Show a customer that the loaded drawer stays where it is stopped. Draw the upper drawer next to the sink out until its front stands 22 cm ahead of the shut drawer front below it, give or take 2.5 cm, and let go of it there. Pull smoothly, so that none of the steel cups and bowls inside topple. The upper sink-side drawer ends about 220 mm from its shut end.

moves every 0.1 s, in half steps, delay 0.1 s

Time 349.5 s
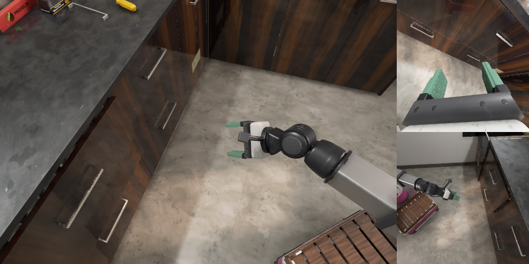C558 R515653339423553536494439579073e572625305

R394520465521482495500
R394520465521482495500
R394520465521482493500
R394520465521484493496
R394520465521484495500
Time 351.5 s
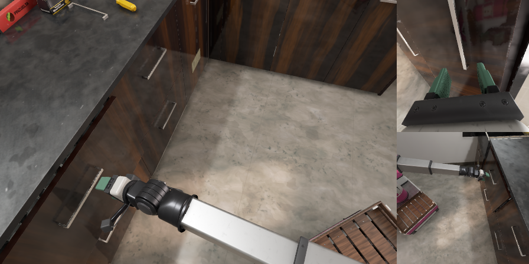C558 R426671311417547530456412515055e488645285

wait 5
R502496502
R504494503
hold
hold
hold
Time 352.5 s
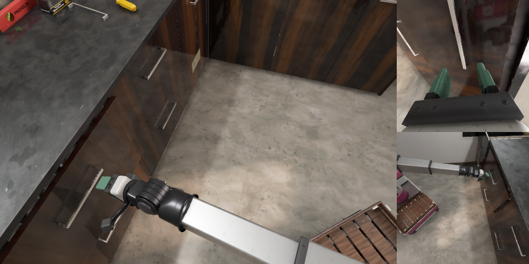C558 R426671311417547529455412516055e489644285

R489504494500500500477
R473510488
R444524482
R422534479
R417540489
R429536502
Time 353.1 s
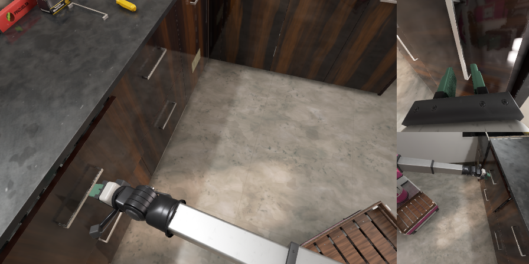C558 R415676307417547529455412515032e478649282

R446526509
R462518509
R479508505
R492502503
hold
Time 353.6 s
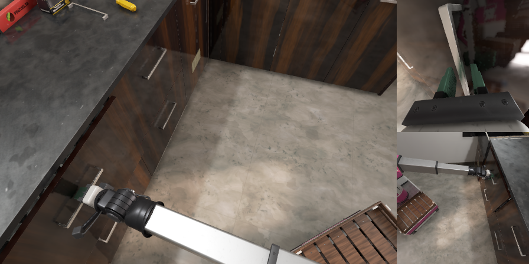C558 R402683309417547529455412515032e465655284

R502498502500500500468
hold
hold
hold
hold
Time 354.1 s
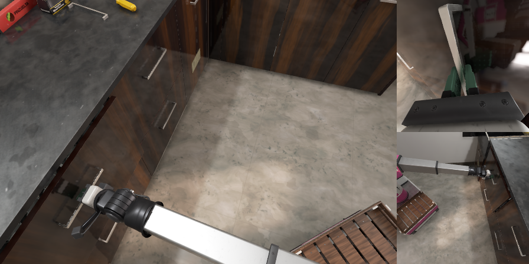C558 R402683309417547529455412516013e465656284

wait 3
R504496501
R512496498
R523496493
R538496489
R549496484
R561496480
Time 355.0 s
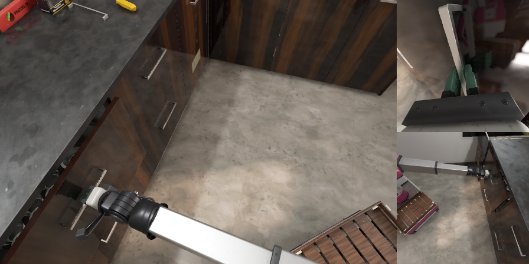C558 R406683307417547529455412516013e468655283

R570496477
R574496476
R574496476
R574496476
R574496476
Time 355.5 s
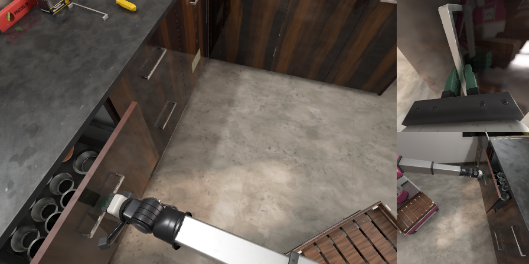C558 R423683301417547529455412516013e484655277

R572496477
R567496479
R559496480
R551496483
R538496489
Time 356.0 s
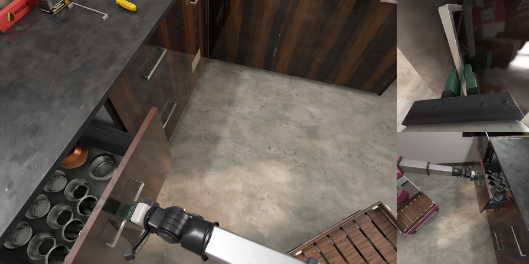C558 R440683295417547529455412516013e501655271

R527496494
R515496496
R508496499
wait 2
R502496500500500500515
hold
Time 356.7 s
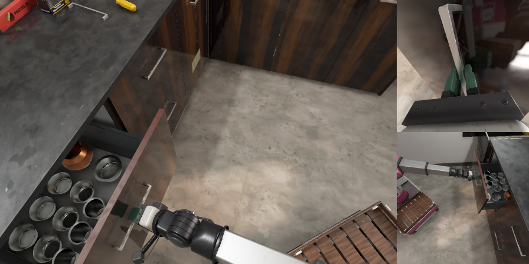C558 R445683294417547529455412516013e507655269

hold
hold
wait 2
R504496501
R510492499
R525484493500500500540
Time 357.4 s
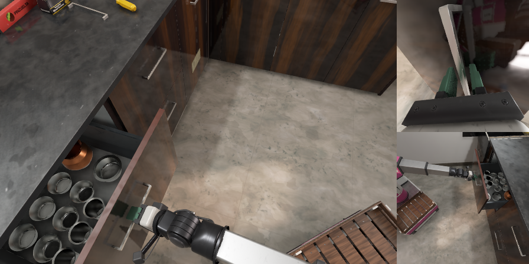C558 R445683293417547529455412516028e508655269

R544472486500500500540
R562462478500500502540
R572456475500500502536
R574458476
R570460477
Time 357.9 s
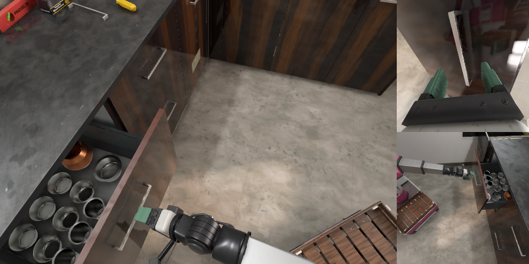C558 R457676289417547529456412516070e520649264

R555468483
R536478491
R517488496
hold
hold
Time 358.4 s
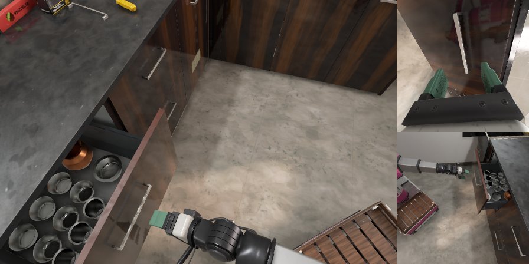C558 R469669285417547529456412516070e532643260

hold
hold
hold
hold
hold
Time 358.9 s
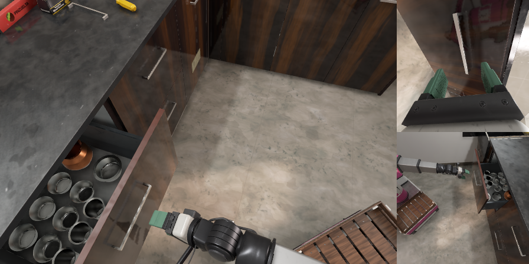C558 R469669285417547529456412516070e532643260

hold
hold
hold
hold
hold
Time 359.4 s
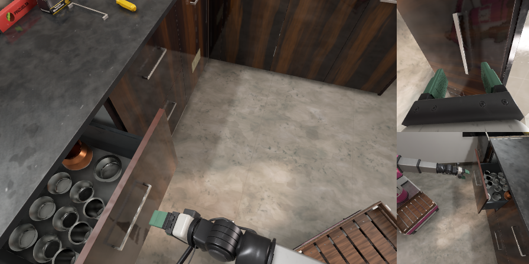C558 R469669285417547529456412516070e532643260

done
